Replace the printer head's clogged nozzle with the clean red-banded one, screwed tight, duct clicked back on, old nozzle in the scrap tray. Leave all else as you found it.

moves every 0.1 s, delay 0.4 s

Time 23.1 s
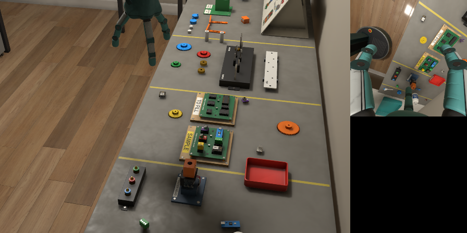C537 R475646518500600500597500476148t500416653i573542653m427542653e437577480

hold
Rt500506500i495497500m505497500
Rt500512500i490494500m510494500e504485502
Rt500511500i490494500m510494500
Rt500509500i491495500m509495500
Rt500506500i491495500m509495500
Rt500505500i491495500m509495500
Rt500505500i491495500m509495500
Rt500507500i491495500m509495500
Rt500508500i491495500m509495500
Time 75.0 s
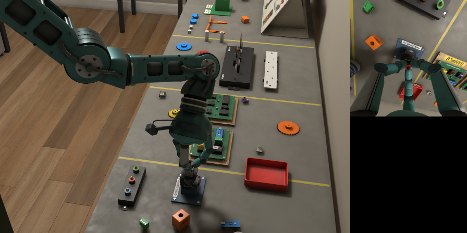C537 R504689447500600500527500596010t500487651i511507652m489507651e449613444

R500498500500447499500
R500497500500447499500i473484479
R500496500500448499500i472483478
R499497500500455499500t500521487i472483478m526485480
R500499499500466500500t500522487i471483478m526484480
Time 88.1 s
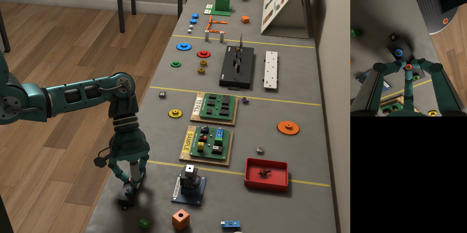C537 R468704449500600500468500595015t500484652i513508652m487507652e409628432

Rm528484478
hold
Ri471483477
R500497500
R500494500
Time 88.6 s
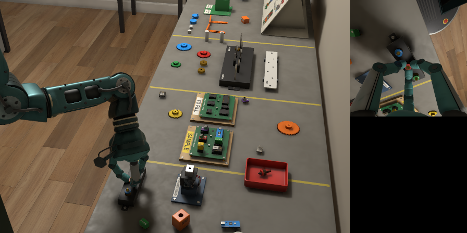C537 R468704450500600500468500595009t500486651i511506651m491505650e409628432

R500489500m527484478
R500484500
R501482500
R503483500500497500500
R509484499500490500500i472483478m527484479
R517484499500482500500
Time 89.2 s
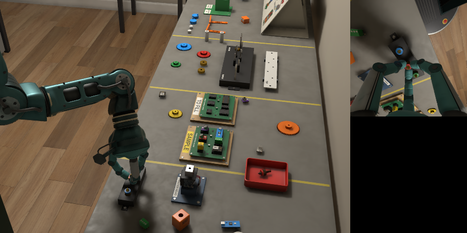C537 R468700450500600500468500595009t500485651i511506651m490506650e408629432

R526482499500473500500
R533479499500465500500
R537479498500461500500t500526484i470481476m528483477
R538480497499460499500t500529481i467480471m532481472
R539485497500460499500t500532478i464478466m535479468
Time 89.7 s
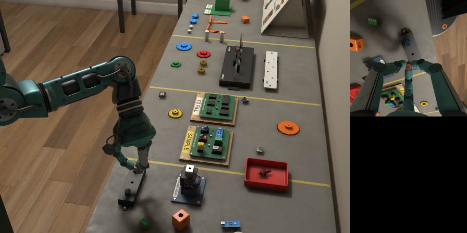C537 R473691449500600500450500587009t500485651i511506651m490506650e407629431

R540491497500461500500t500533477i463477464m536479466
R535498497500466499500i463477464m535479466
R529501498500473499500i464477465m535479467
R517503499500483499500i464478465m534479467
R508502499500491500500t500532478i464478466
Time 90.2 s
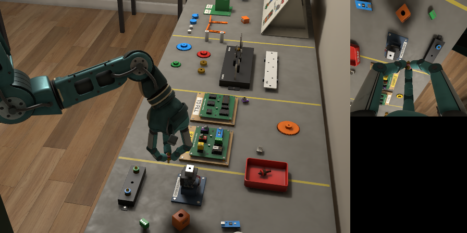C537 R493682448499600500405499532009t500486651i511506650m491505650e414628432

Rt500530480i466479469m532481471
R500500500t500525485i472481477m526484479
Rt500523486i474482479m524485481
Ri474482479m524485481
Rt500524486i474482479m525485481
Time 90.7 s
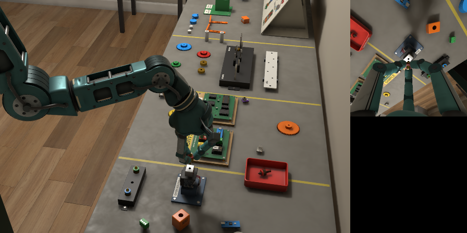C537 R505682447500600500400500497009t500486651i511506650m491505650e422626432

Ri474482479m525484481
Ri474482479m525484481
Ri474482479m525484481
Ri474482480m524484481
R500502500500500499500i475482480m524484481
R499504500t500523486i475482480m524484481
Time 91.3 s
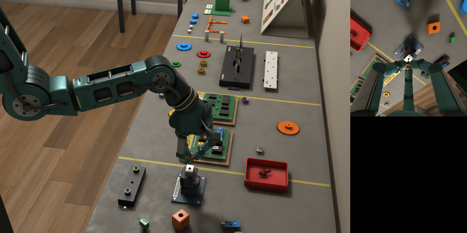C537 R504682447500600500400500497009t500485651i511506651m491505651e422626432

R499506500500500499500i475482480m524485482
R499507500t500523487i475482480m523485482
R499508500500500499500i475482480m523485482
R500507500i475482480m523485482
R500505500i475482480m523485482
